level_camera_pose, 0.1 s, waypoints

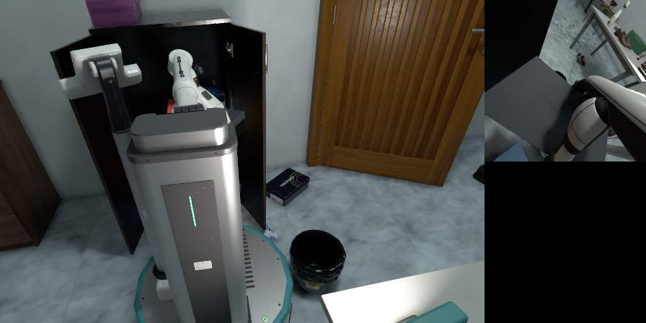R -160 577 1095, -15 98 8, 88 17 -44, 136, tips 22 -26 169, 30 152 172, 6 150 178, -18 148 173, -40 147 146. Base. Camera 1315, -3 56 83, 100 5 0
R460644524485598508588517456136t500500500i500500500m500500500r500500500l500500500 B500500500

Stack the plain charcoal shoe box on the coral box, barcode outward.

Rt496514503i500493503m500486500r501496501l501498501 B511504515
